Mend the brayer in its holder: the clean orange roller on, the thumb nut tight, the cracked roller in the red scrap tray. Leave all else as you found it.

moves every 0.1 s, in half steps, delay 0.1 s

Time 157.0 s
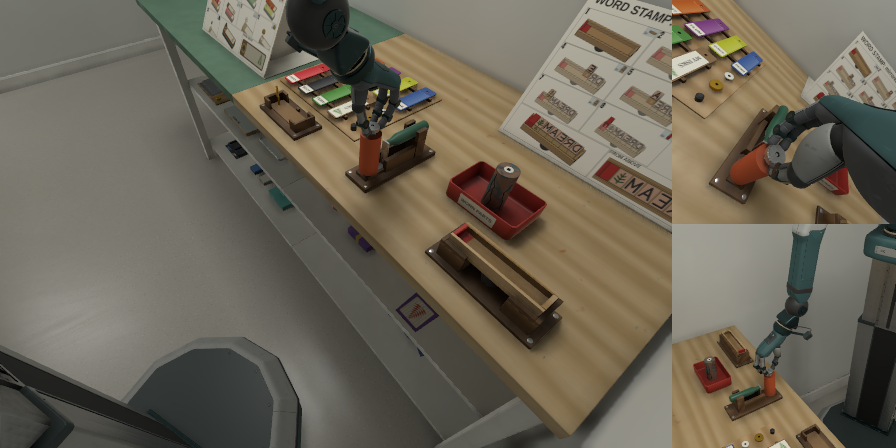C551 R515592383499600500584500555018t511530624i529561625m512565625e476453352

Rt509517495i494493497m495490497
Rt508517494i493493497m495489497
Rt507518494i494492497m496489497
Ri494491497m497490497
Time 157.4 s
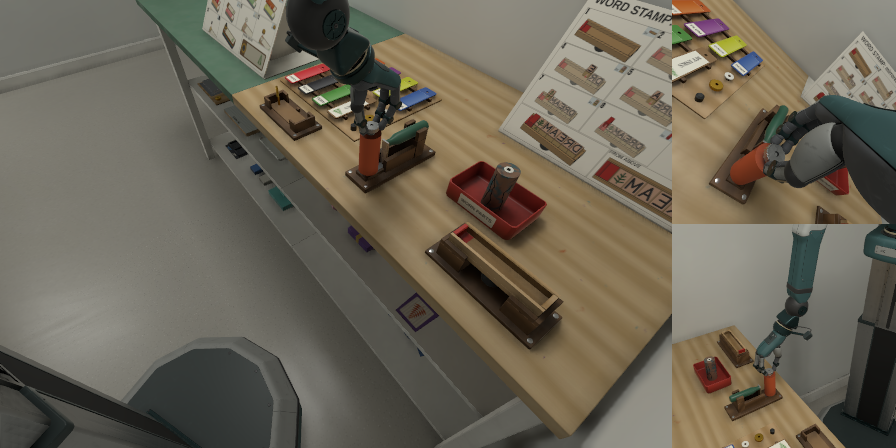C551 R515592383499600500584500555019t517529625i525564625m508563625e476453352

Rt503519494i495491497m498490497
Rt500500499i497500500m497499501
Rt500498500i499503500m496502501
Rt500496500i500505500m495504501
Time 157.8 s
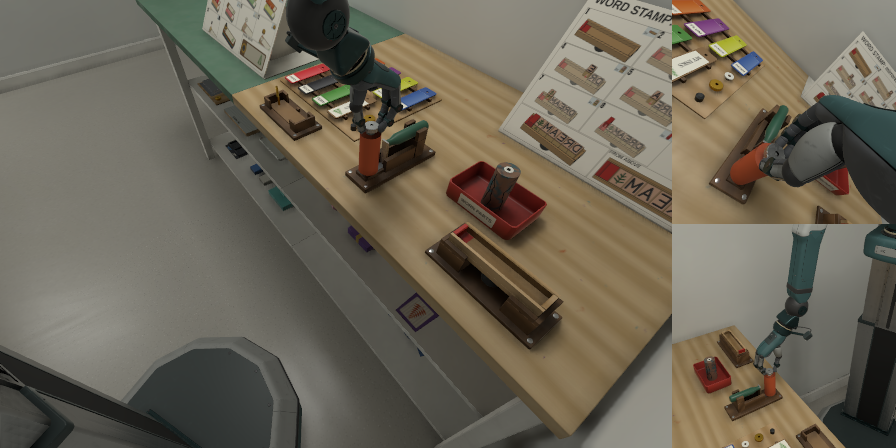C551 R515592383499600500584500555019t523529624i518567625m503559625e476454352

Rt498496500i502503500m498505500
Rt493497500i507501500m503506500
Rt488499500i511496500m509507500
Rt486501500i512494500m512506500
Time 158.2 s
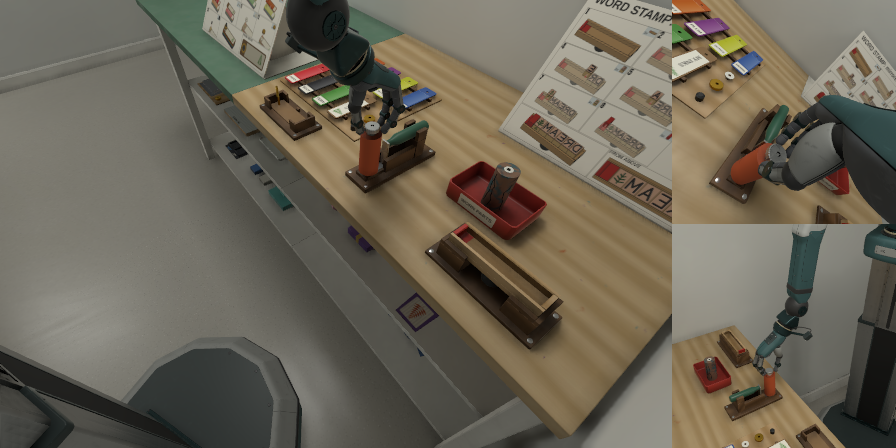C551 R515592383499600500584500555027t520525624i521570625m500564625e476454352

Rt490504499i507493499m509503499
Rt498510499i501492499m504496499
Rt505517497i495490498m500491498
Rt507519496i494489498m498489498
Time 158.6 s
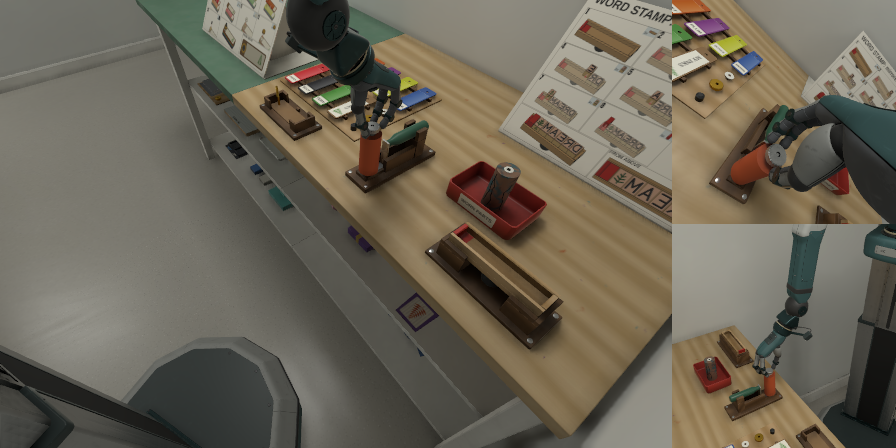C551 R515592383499600500584500555022t507528624i532563625m512569625e476454352

Rt510515497i495492498m497489497
Rt511515496i495493497
Ri494493497
Rt510516495i494493497m496490497
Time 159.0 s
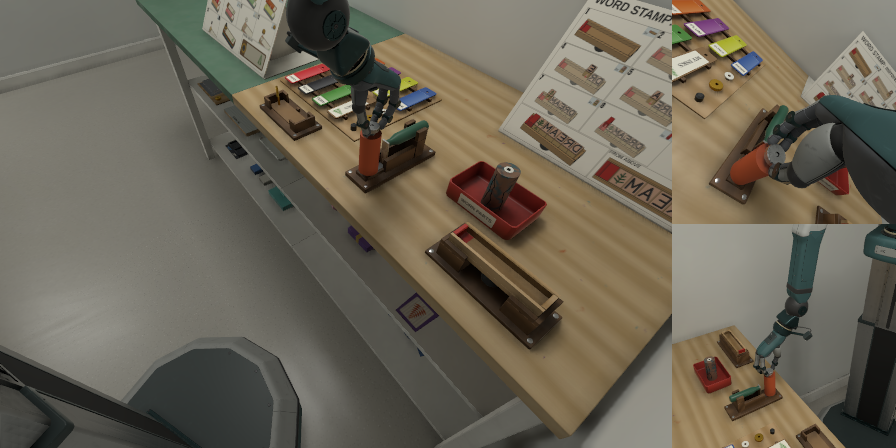C551 R515592383499600500584500555018t510530624i529562625m511565625e476454352

Rt508517494i494492497m496490497
Rt508518494i494492497m495489497
Ri494491497
Rt505519494i494491497m497490497
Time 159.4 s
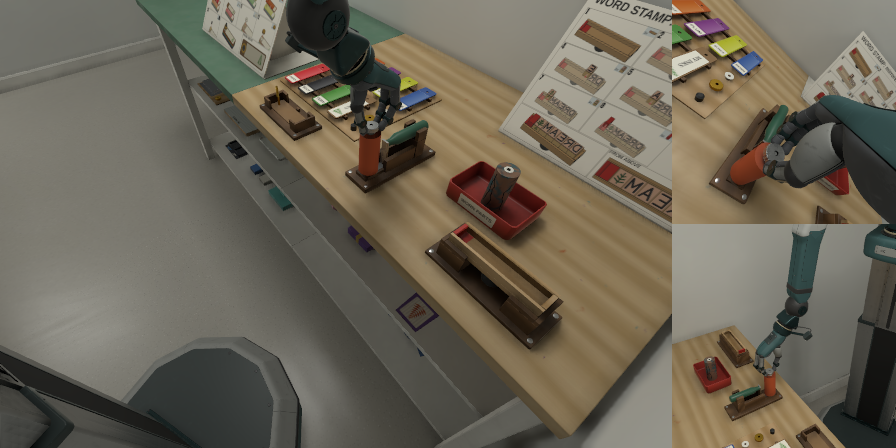C551 R515592383499600500584500555019t518529624i524565625m507562625e476454352

Rm498490497
Rt500499499i498501499m497501500
Rt500496500i500504500m495504501
Rt499495500i501504500m496505501
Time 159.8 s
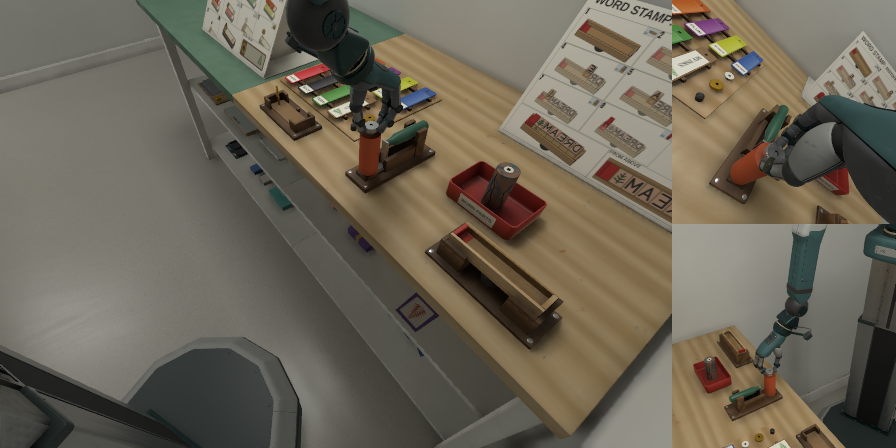C551 R515592383499600500584500555018t523529624i518567625m503558625e476454352

Rt495496500i505502500m501506500
Rt490498500i510498500m507507500
Rt486501500i512495500m511507500
Rt488503500i510493500m511504500
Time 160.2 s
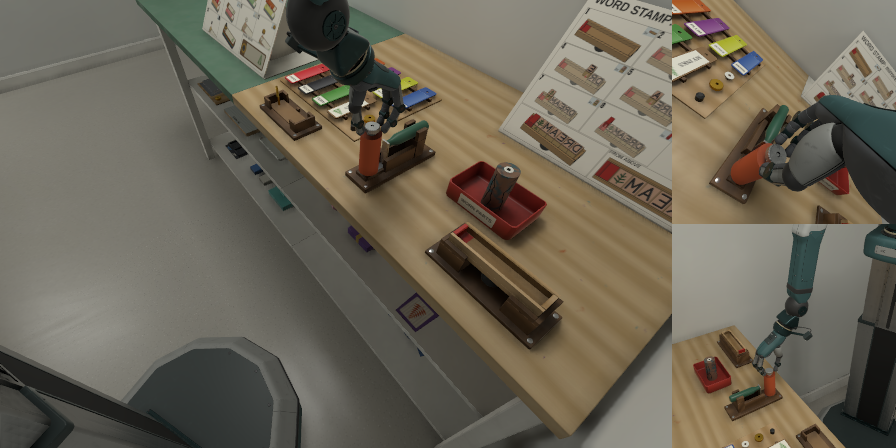C551 R515592383499600500584500555028t518525624i523570625m502566625e476454352

Rt495507499i503493499m507499499
Rt503514497i497491498m502492498
Rt507519496i494489498m498489498
Rt510515496i495492498m497489497
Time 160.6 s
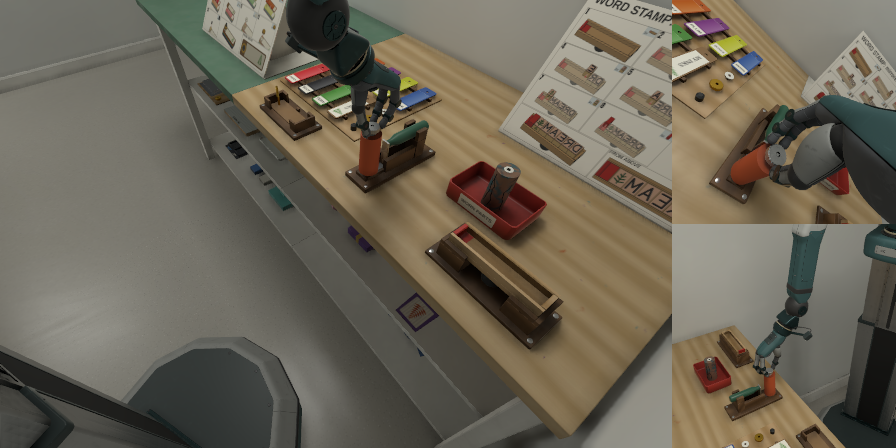C551 R515592383499600500584500555019t508530624i531561624m513568624e476454352

Ri495493498
Rt510515496m497490497
Rt509516495i494493497m496490496
Rt509517495i494493497m495490497
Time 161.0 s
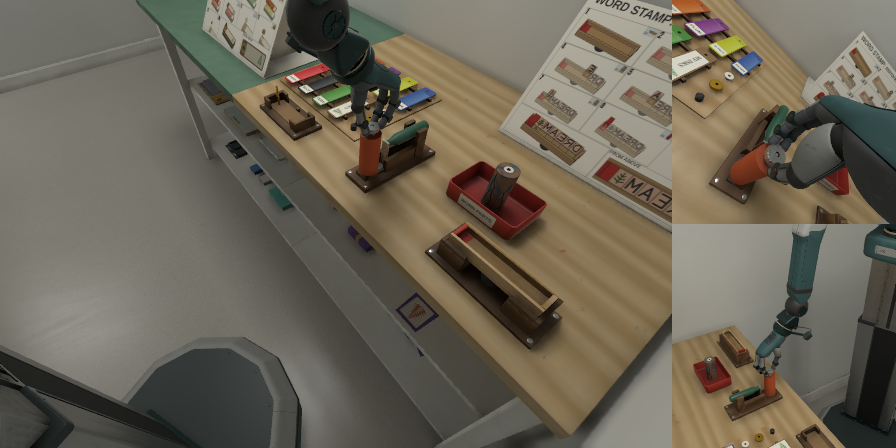C551 R515592383499600500584500555019t512530624i528562625m512565625e476454352

Rt508518494i493493497m495489497
Rt507518494i494492497m496489497
Rt506519494i495491497m497489497
Ri496491497m498489497
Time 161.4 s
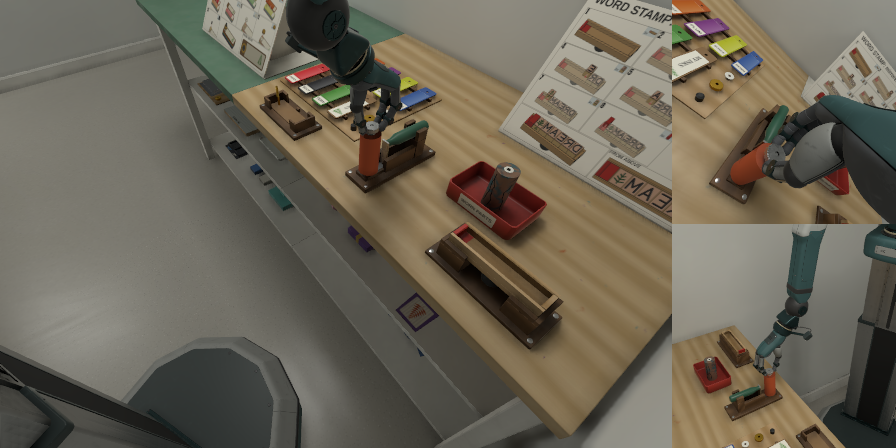C551 R515592383499600500584500555020t519529624i522565625m506562625e476454352

Rt500500499i497501499m497499500
Rt500497500i499504500m496503501
Rt499496500i500504500m496505501
Rt497496500i503503500m499505500
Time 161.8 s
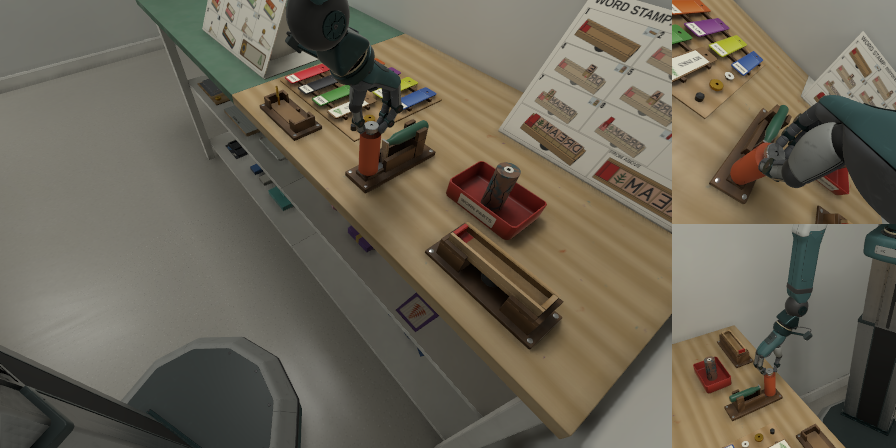C551 R515592383499600500584500555021t523528624i518568625m502560625e476454352

Rt492497500i508500500m504507500
Rt487499500i512496500m510507500
Rt486502500i512494500m511506500
Rt492505499i506493499m508501499
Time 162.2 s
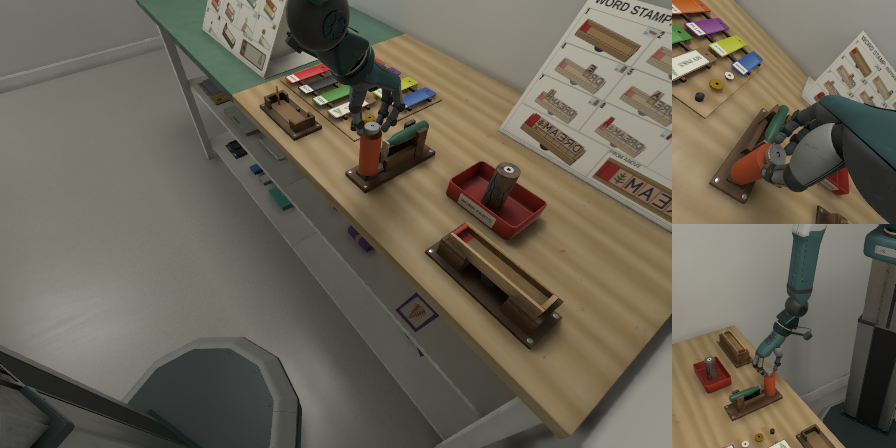C551 R515592383499600500584500555029t515524624i526569625m504568625e476454352

Rt500512498i499491499m503495498
Rt506518497i494489498m499490498
Rt507518496i494490498m498489498
Rt510515497i495493498m498489498
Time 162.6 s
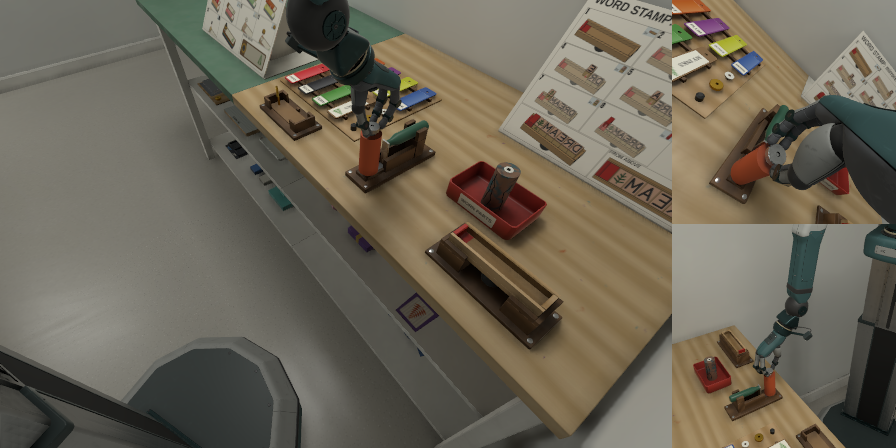C551 R515592383499600500584500555018t508531624i530561625m512567624e476454352

hold
Rt511515495i495494497m496490496
Rt509517494i494493497m495490496
Rt508517494i493493497m495490497
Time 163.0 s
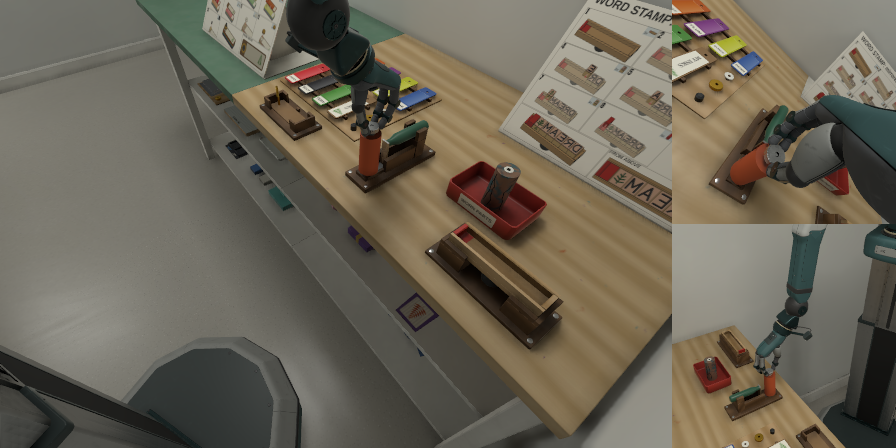C551 R515592383499600500584500555019t513530625i528562625m512565625e476454352

Rt507518494i493492497m496489497
Ri494491497m496489497
Rt504519494i495491497
Rt503519494m499490497
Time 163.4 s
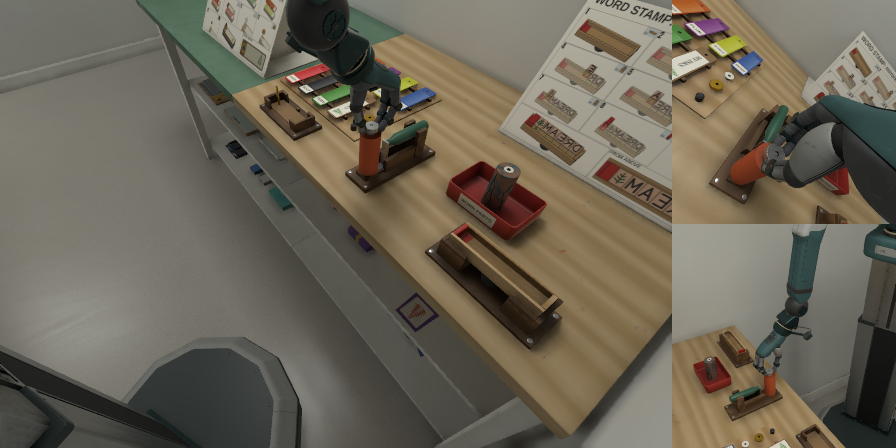C551 R515592383499600500584500555018t521529624i520566625m504560624e476454352

Rt500498500i499502500m497502501
Rt499495500i500505500m495504501
Rt497495500i502504500m496505501
Rt494496500i506502500m502507500
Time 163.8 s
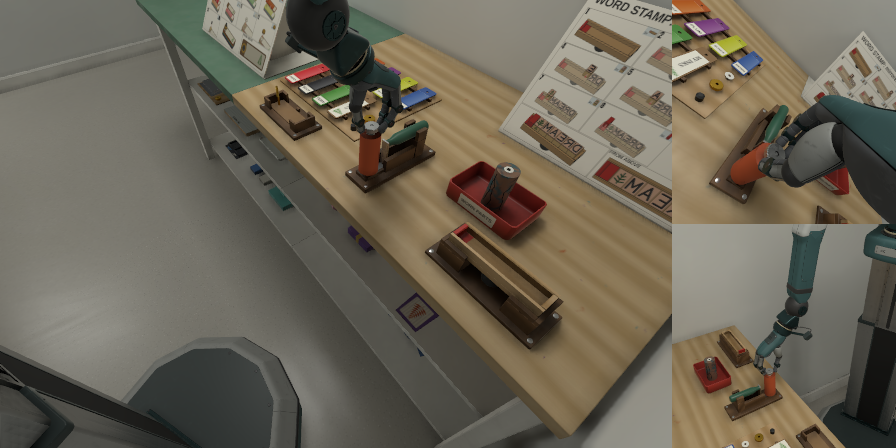C551 R515592383499600500584500555021t523528624i518568625m501560625e476454352

Rt489499500i510497500m508507500
Rt486501500i512494500m512507500
Rt489503500i508493500m510504500
Rt496509499i502493499m505498499
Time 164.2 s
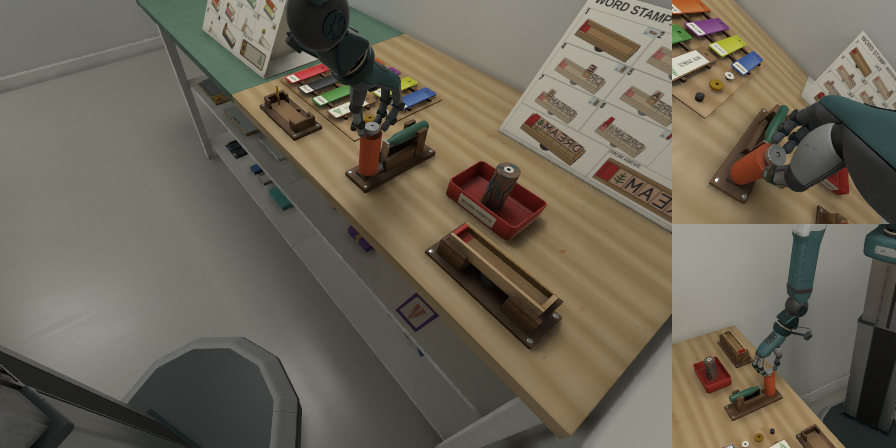C551 R515592383499600500584500555028t512525624i528567625m507569625e476454352

Rt504516497i496490498m501491498
Rt507519495i494489497m498488497
Rt510515496i495492498m497489497
Rt510515496i495493498
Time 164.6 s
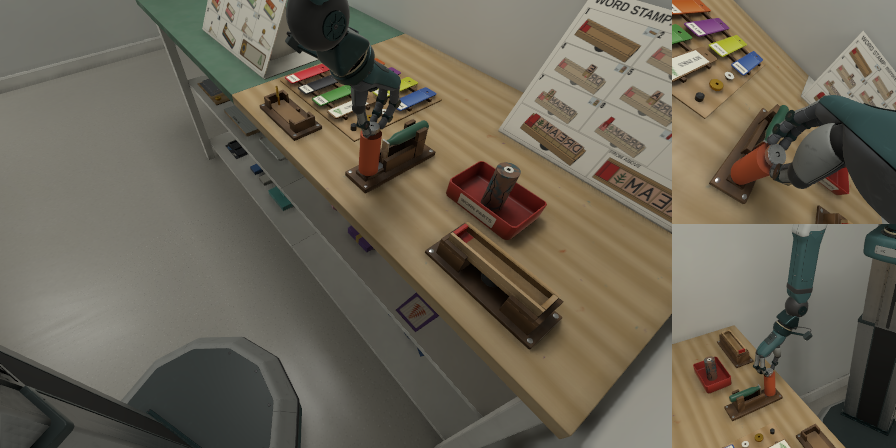C551 R515592383499600500584500555018t508531624i530561625m512566625e476454352

Rt510515496i495493498m497490497
Rt510516495i494493497m496490497
Ri494493497m496490497
Rt508518494i493492497m495489497
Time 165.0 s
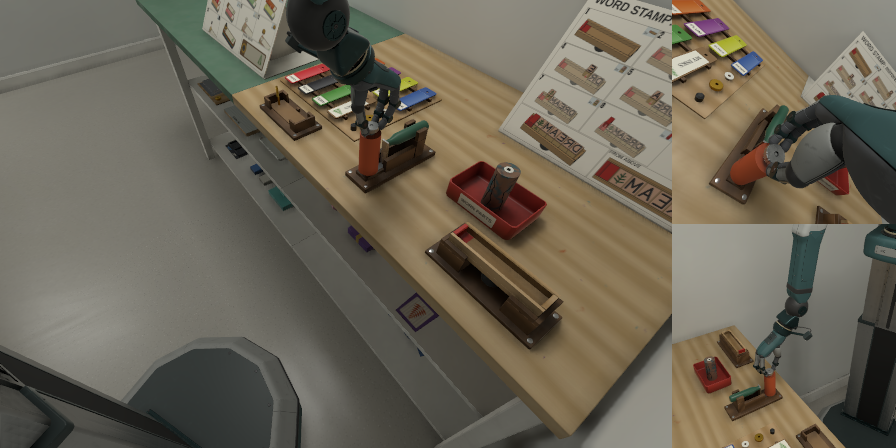C551 R515592383499600500584500555019t513529625i527563626m510564625e476454352

Rt507518494i494491497m496489497
Rt505519494i495491497m497489497
Ri496490497m498490497
Rt500500499i498501499m497501500
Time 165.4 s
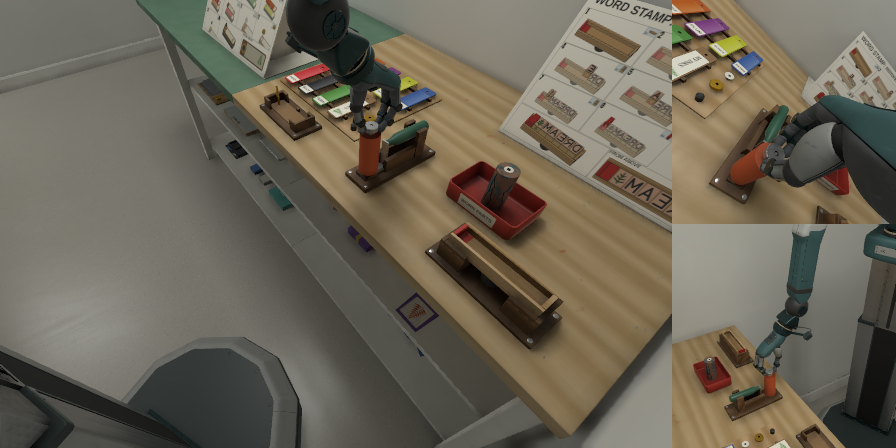C551 R515592383499600500584500555018t522529624i520566625m505560624e476454352

Rt499496500i499504500m495504501
Ri501504500
Rt496496500i504502500m500505500
Rt491498500i509499500m506507500
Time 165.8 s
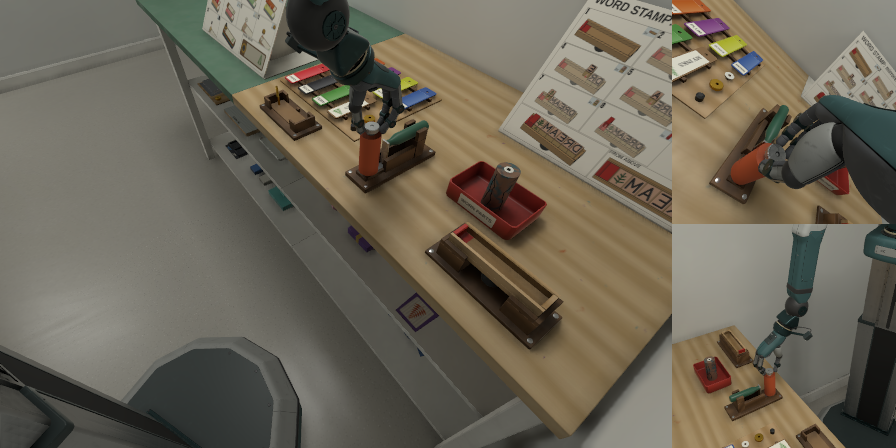C551 R515592383499600500584500555024t522527624i518569625m500562625e476454352

Rt487500500i512495500m511508500
Rt487502500i511494500m511506500
Rt493506499i505493499m507500499
Rt501513498i498491499m502493499
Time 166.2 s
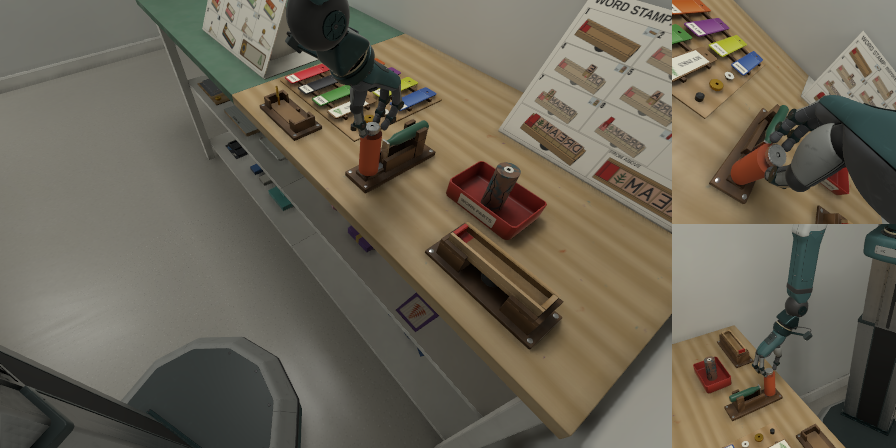C551 R515592383499600500584500555028t510525624i531566625m509570625e476454352

Rt507518496i494489498m499489498
Rt511516496i494492498m497488497
hold
Ri495493498
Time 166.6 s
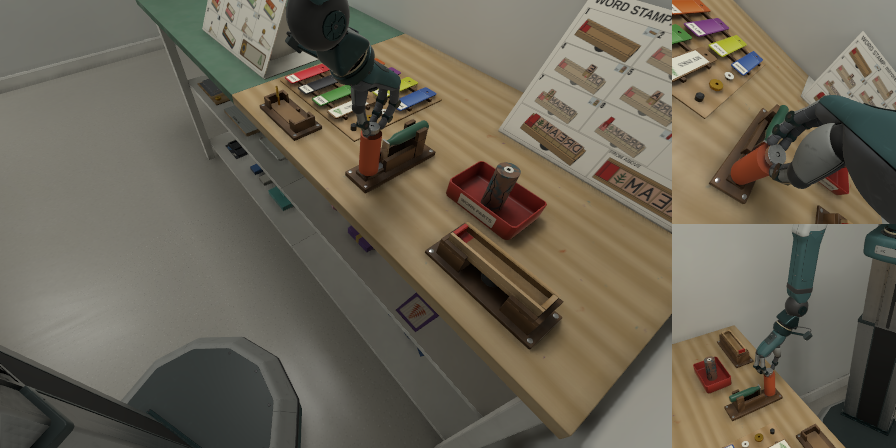C551 R515592383499600500584500555018t509531624i530561625m512566625e476454352

Rt509516495i494493497m497490496
Ri494493497m496489497
Rt508518494i493493497m495489497
Rt507518494i494492497m495489497
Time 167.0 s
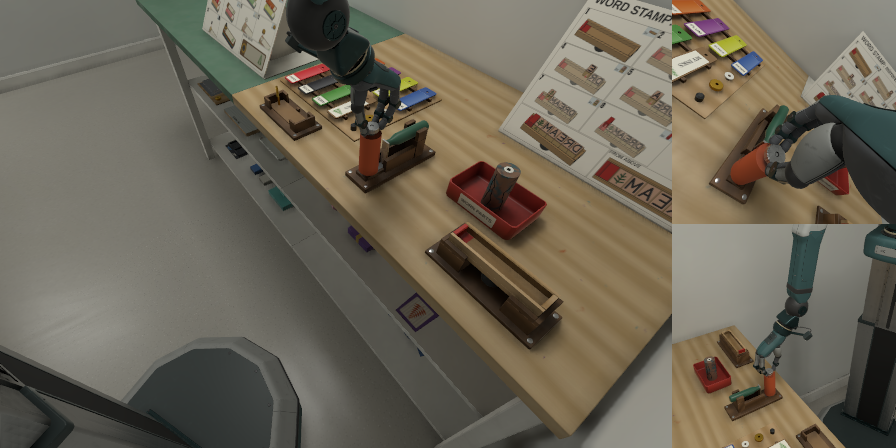C551 R515592383499600500584500555020t514529624i526563625m510565625e476454352

Rt507519494i494492497m496489497
Rm498489497
Rt501500499i497500499m498499500
Rt500497500i499503500m496503501
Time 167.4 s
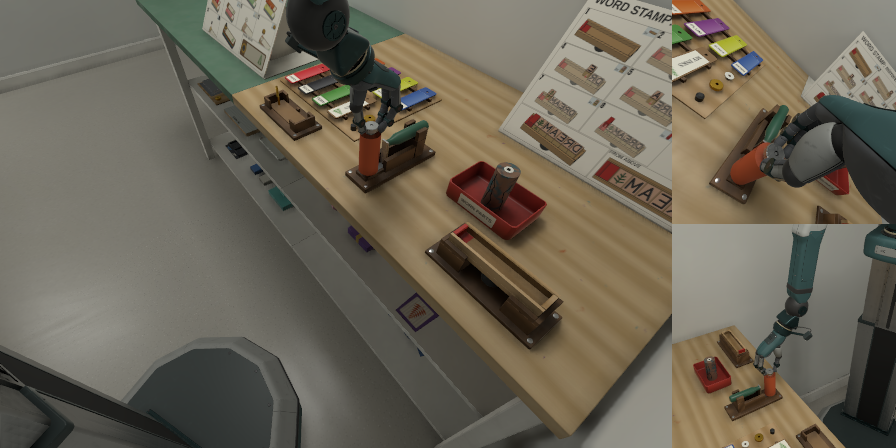C551 R515592383499600500584500555018t522530624i519566625m504559624e476454352

Rt499496500i500504500m495504501
Rt498497500i502503500m498505500
Rt493497500i507500500m503506500
Rt488499500i511497500m509507500
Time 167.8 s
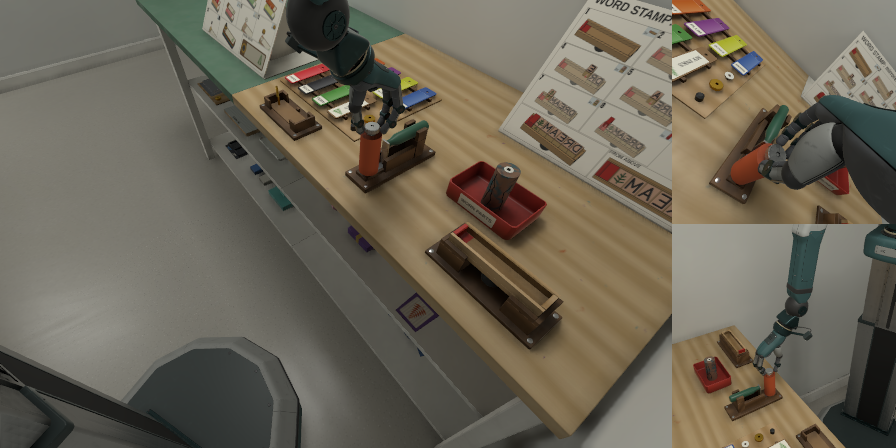C551 R515592383499600500584500555025t522526624i519570625m499562625e476454352

Rt486501500i512494500m512506500
Rt490504500i507494500m509503500
Rt498510499i501492499m504496499
Rt505517497i495490498m500491498
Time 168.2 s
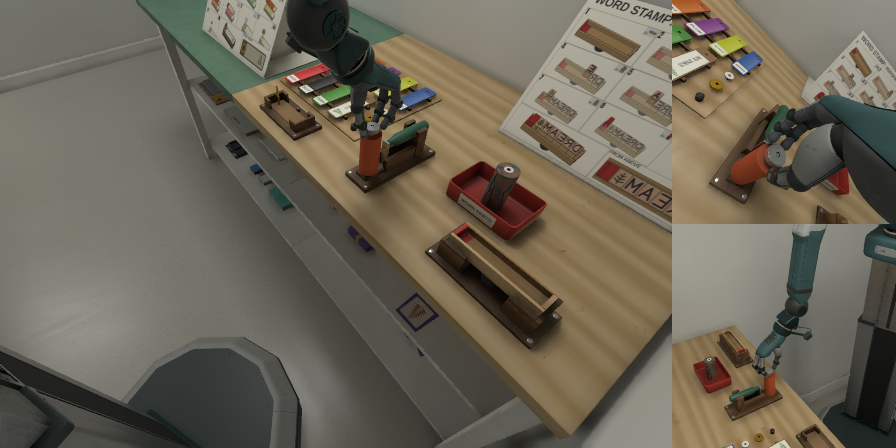C551 R515592383499600500584500555026t508526624i532565625m511570625e476454352

Rt507519495i494489497m498489497
Rt510515496i495493498m497489497
Ri495493498
Rt511515496i495494498
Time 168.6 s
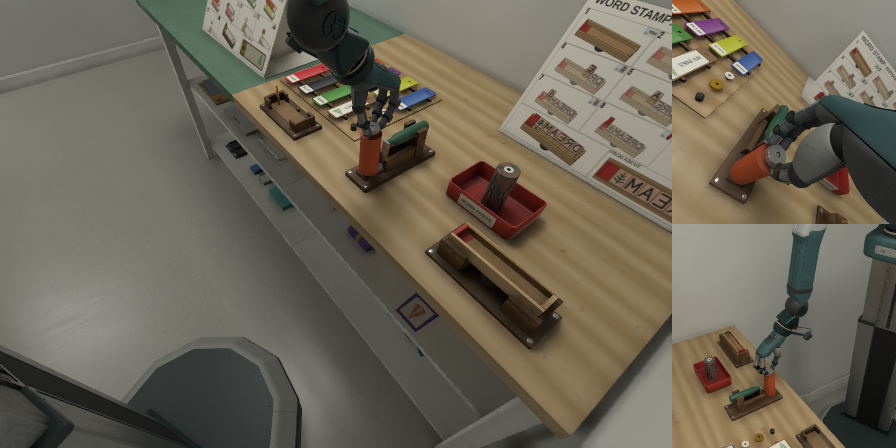C551 R515592383499600500584500555018t510531624i529561625m512566625e476454352

Rt509516495i494493498m496490497
Rt508517494i494493497m495489497
Rt507518494i493492497m495489497
Rt506519494i494492497m496489497
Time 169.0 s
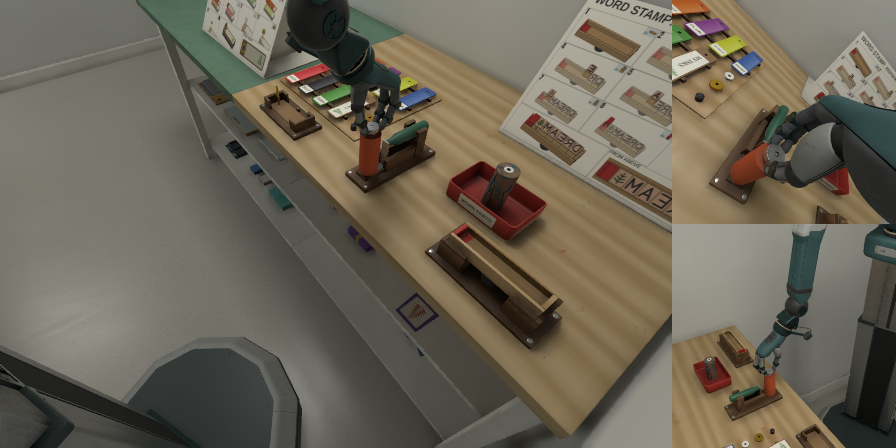C551 R515592383499600500584500555019t516529625i526564626m508564625e476454352

Rt505519494i495491497m497489497
Ri496491497
Rt501499499i498502499m497501500
Rt500496499i500505499m496504500
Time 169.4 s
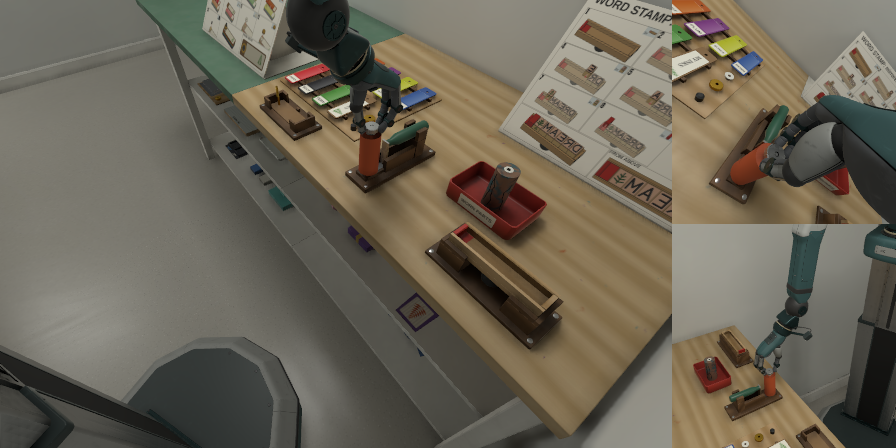C551 R515592383499600500584500555018t523530624i519566625m503559625e476454352

Rt499495500m497505500
Rt495496500i505502500m501506500
Rt489498500i510498500m507507500
Rt486500500i512495500m511507500
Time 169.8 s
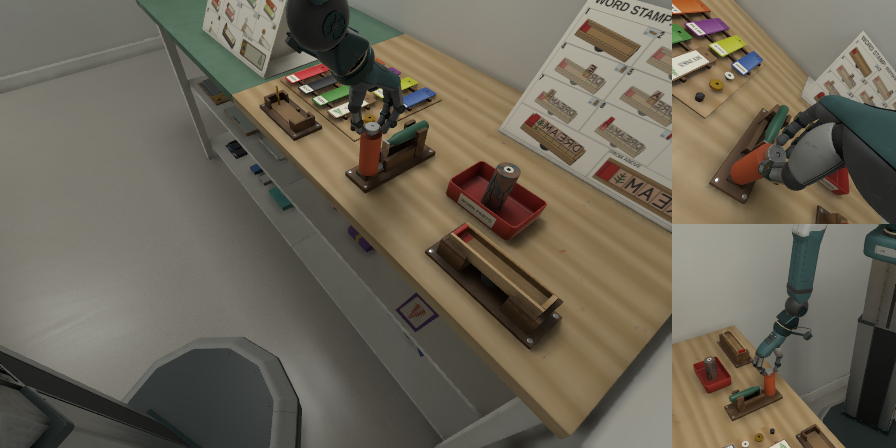C551 R515592383499600500584500555027t522525624i519570624m500564625e476454352

Rt488503500i510493500m511504500
Rt495507500i503493500m506499500
Rt503515498i497491499m501492499
Rt507519496i494489498m498489498
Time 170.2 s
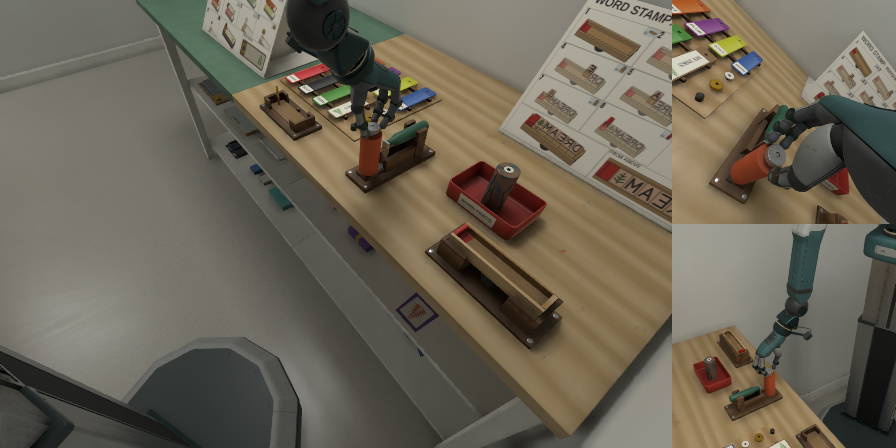C551 R515592383499600500584500555024t507527624i532564625m512569625e476454352

Rt510516496i495492498m497489497
Rt510515496m498489497
Rt510515496i495493498m497490497
Rt509516495i494493497m497490496
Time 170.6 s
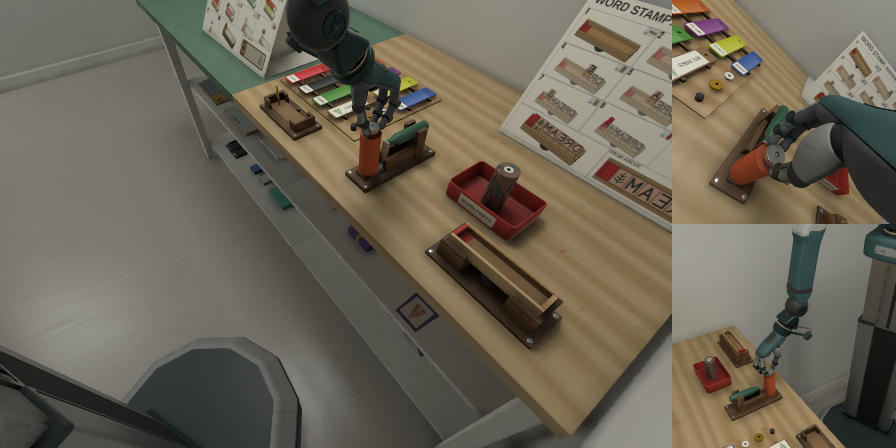C551 R515592383499600500584500555018t510530624i529562625m511565625e476454352

R500502498t509517494i493493497m495490496
Rt508518494i493492497m495489497
Rt507518494i494492497m495489497
Rt506519494i495491497m497489497
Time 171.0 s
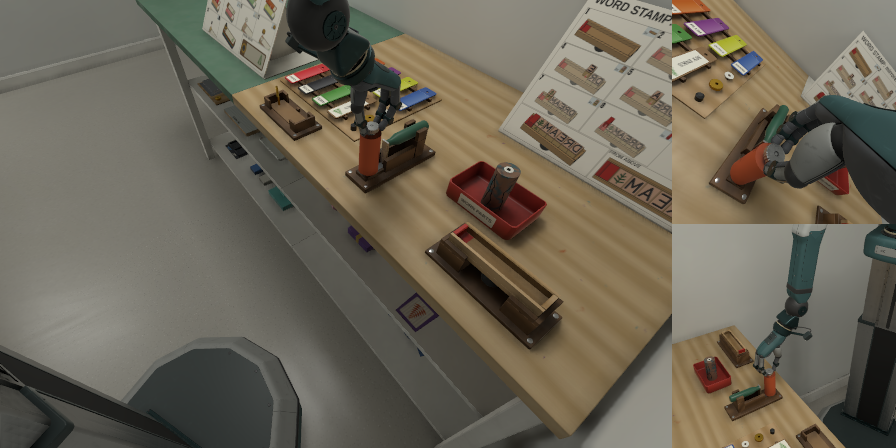C551 R515592383499600500584500555020t517529624i524565625m508563625e476454352

Ri496490497m498490497
Rt500500499i497500500m497500501
R500500500t499497500i499503500m496503501
Rt499495500i500504500m496504501
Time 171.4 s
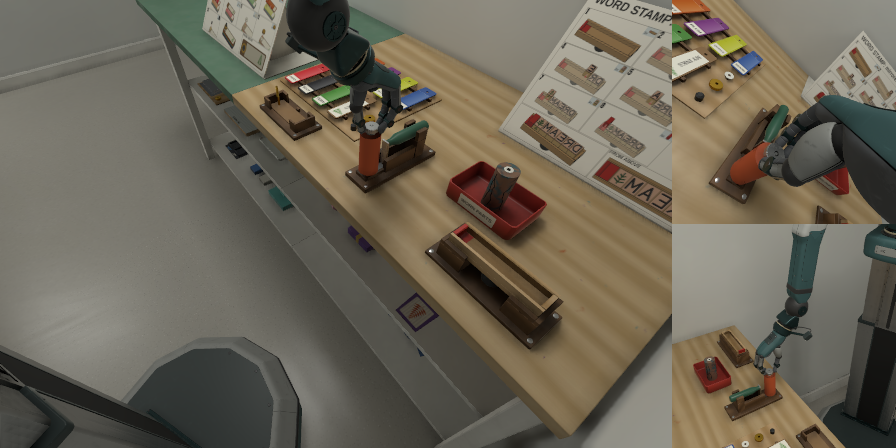C551 R515592383499600500584500555018t524530624i518566625m503559625e476454352

Rt497496500i503503500m499505500
Rt492497500i508500500m504507500
Rt487500500i512496500m510508500
Rt486502500i511494500m512506500
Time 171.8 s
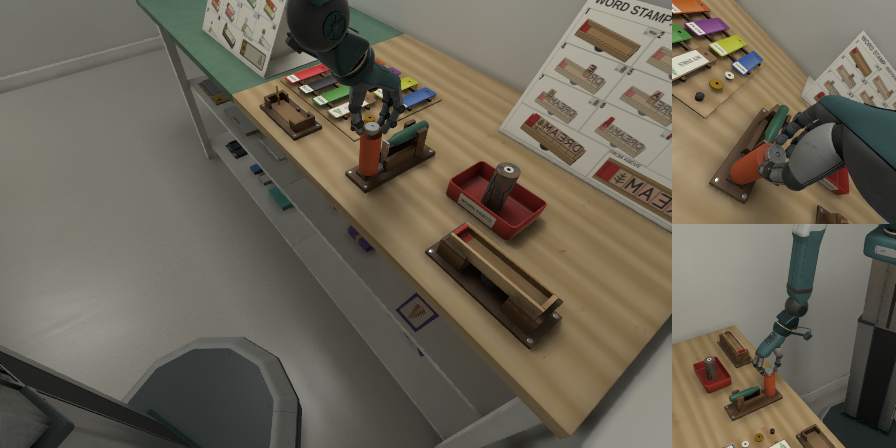C551 R515592383499600500584500555027t520525624i521570625m501565625e476454352

Rt492505499i506493499m508501499
Rt500511498i499492498m503495498
Rt506518497i495489498m499490498
Rt507518496i494490498m498489498
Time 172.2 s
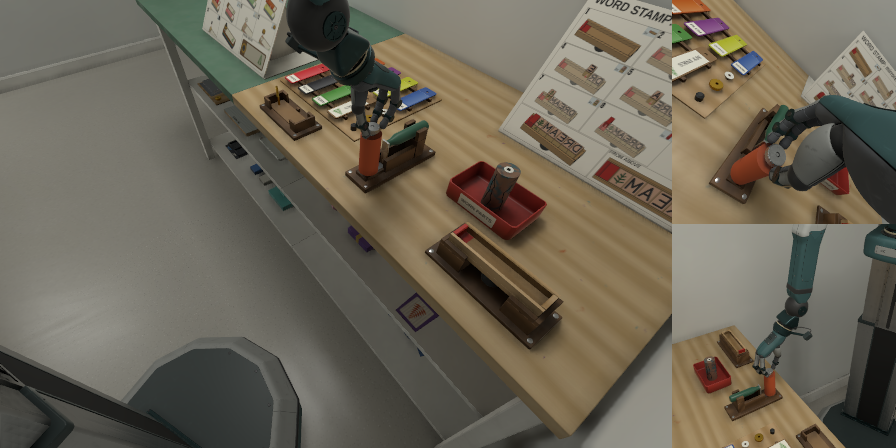C551 R515592383499600500584500555021t508529624i531562625m512568625e476454352

Rt510515496i495492498m498490497
Ri495493498m497490497
Rt510516495i495493497
Rt509517495i494493497m495490497
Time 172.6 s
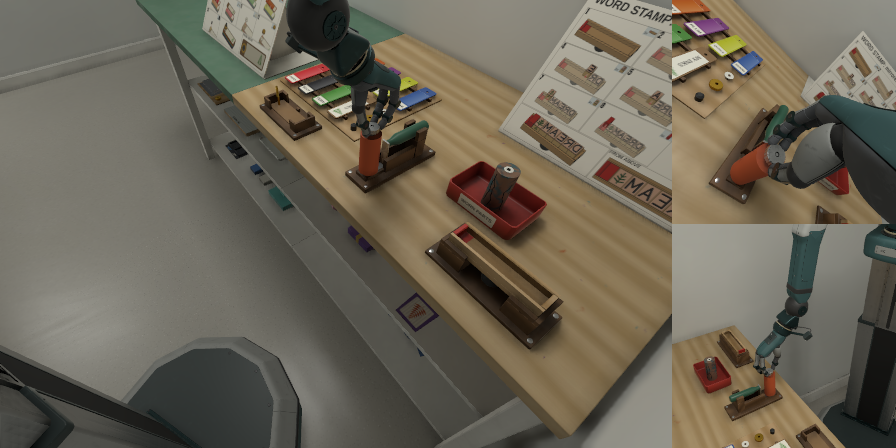C551 R515592383499600500584500555018t511530624i529561625m512565625e476454352

Rt509517495i493493497m495489497
Rt509518494i493492497m495489497
Ri494491497m496490497
Rt505519494i495491497m498490497
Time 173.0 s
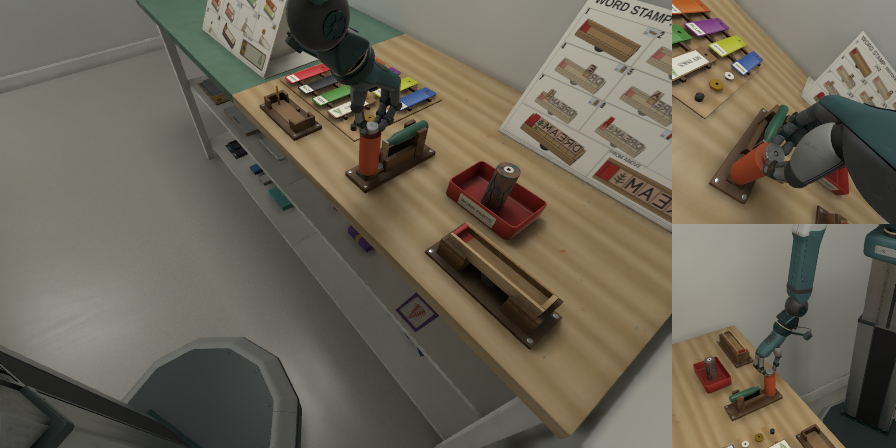C551 R515592383499600500584500555019t518529625i523565626m506561625e476454352

Rm499491497
Rt500498500i499502500m497502501
Rt499495500i500505500m495505501
Rt498495500i502504500m497506501
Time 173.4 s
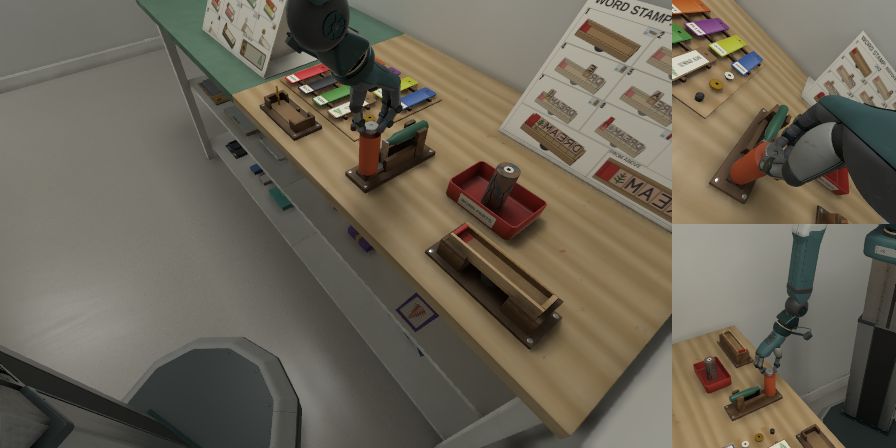C551 R515592383499600500584500555018t523530624i518567625m503558624e476454352

Rt494496499i506501499m502507500
Rt489499500i510497500m508508500
Rt486501500i512494500m511507500
Rt489503500i509494500m510504500
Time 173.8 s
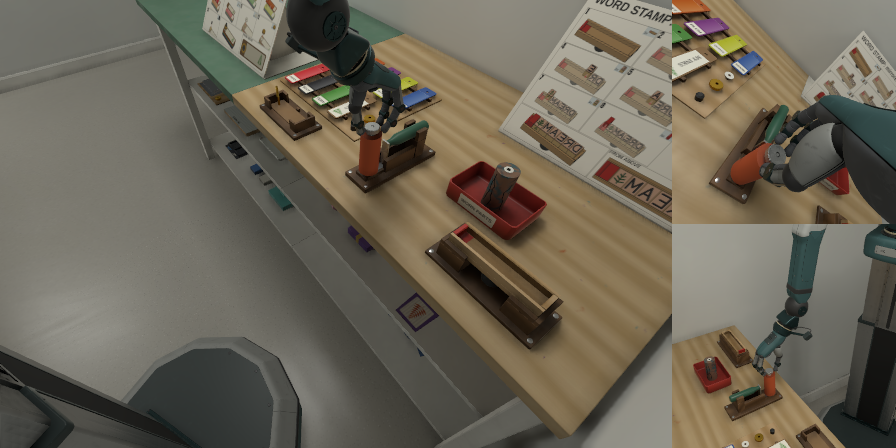C551 R515592383499600500584500555028t517525624i524569625m503566625e476454352

Rt496509499i502493499m505497499
Rt504516497i496490498m501491498
Rt507519496i494489498m498488498
Rt510515496i495492498m497489497
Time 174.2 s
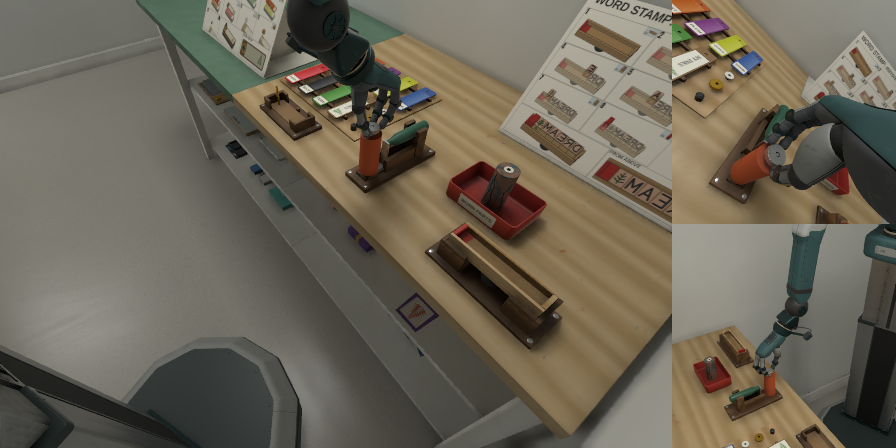C551 R515592383499600500584500555019t508531624i531561625m512567624e476454352

Ri495493498
Rt510515496i495494498
Rt509516495i494493497m496490497
Rt509517495i494493497m495490497
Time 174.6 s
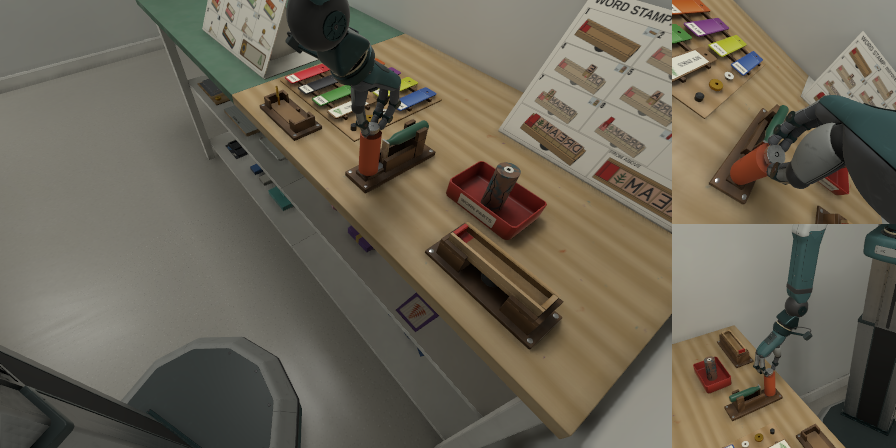C551 R515592383499600500584500555019t512530624i528562625m511565625e476454352

Rt508518494i493493497m495489497
Ri494492497m496489497
Rt505519494i494491497m497489497
hold
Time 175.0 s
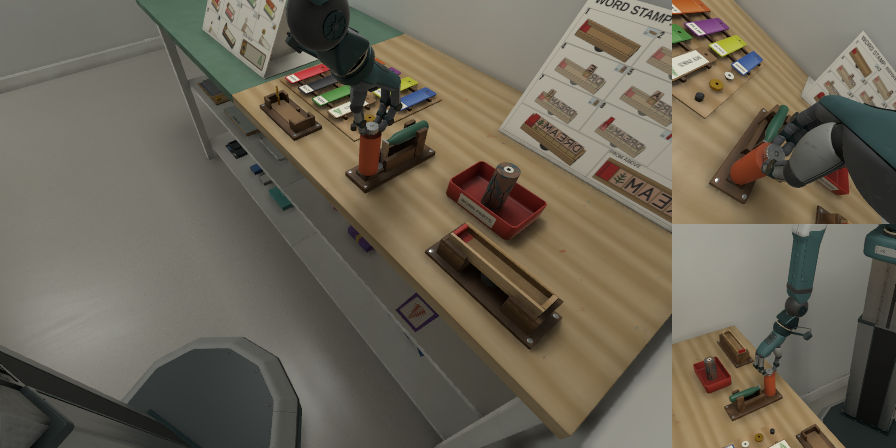C551 R515592383499600500584500555019t520529625i521566625m505561625e476454352

Rt500499499i498501499m497500500
Rt500496499i500504499m496503500
Ri501504500m496505501
Rt496496500i504502500m500506500
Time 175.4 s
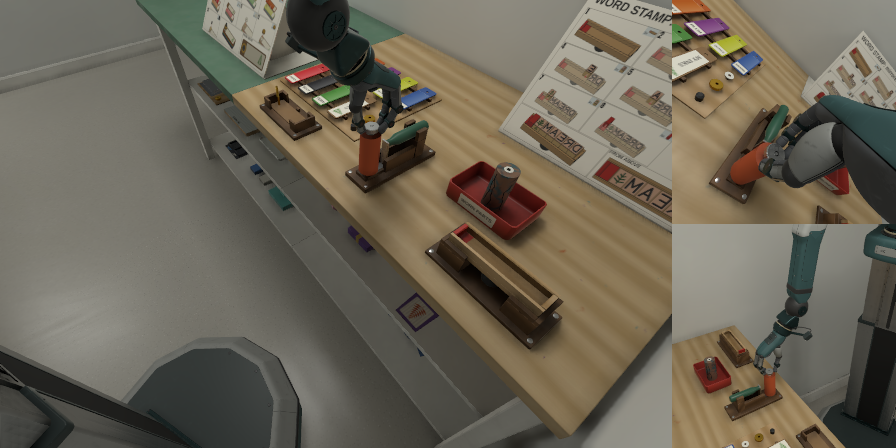C551 R515592383499600500584500555021t522528624i518568625m502560625e476454352

Rt491498500i509499500m506507500
R500500500t486500500i512496500m511507500
Rt487502500i511494500m511506500
Rt493506500i505493500m507500500
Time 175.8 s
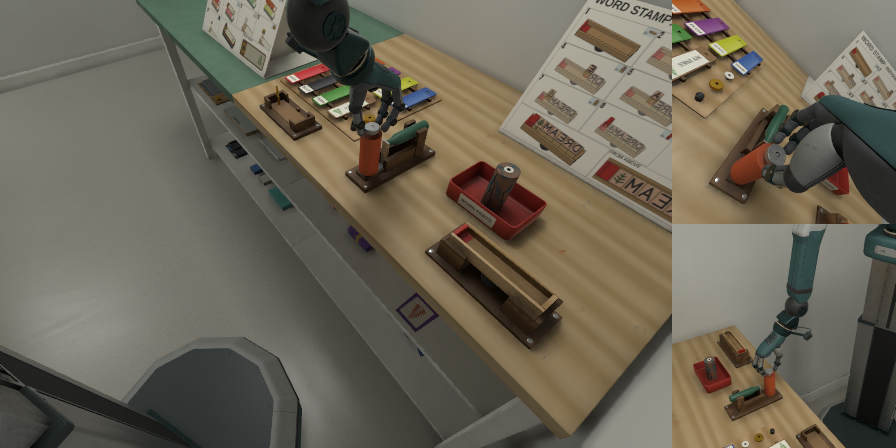C551 R515592383499600500584500555028t514525624i527568625m506568625e476454352

Rt501513499i498491499m502494499
Rt507519497i494489498m499489498
Rt511516497i494492498m497488497
hold
